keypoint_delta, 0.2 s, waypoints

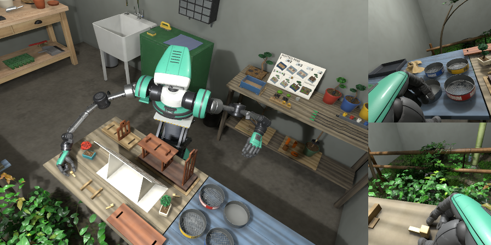R -585 1278 825, 52 74 -41, -63 1 -78, 15, tips 15 26 125, 15 67 125, 6 44 75, -10 40 66, -22 39 59. L 449 1070 886, -42 88 -21, 18 31 93, 29, tips 15 -25 124, 21 -68 125, 4 -69 125, -12 -69 122, -28 -72 109. Base. Camera 2112, 6 69 72, 100 -9 0

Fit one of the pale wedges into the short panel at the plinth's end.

R501501500497501496502500503t499504499i500498500m500500500l501500499 L500500500t500500500l500500500 B500500500
